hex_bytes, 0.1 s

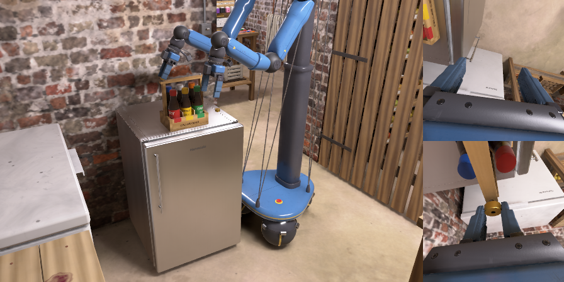R -246 502 1759, -43 87 -23, 46 0 -89, 29. L -13 516 1548, -19 97 -12, 52 0 -85, 94. Base. Camera 1626, -1 44 90, 100 1 0

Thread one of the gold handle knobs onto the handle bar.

800800800800800800FFF800800800800800800000800800800
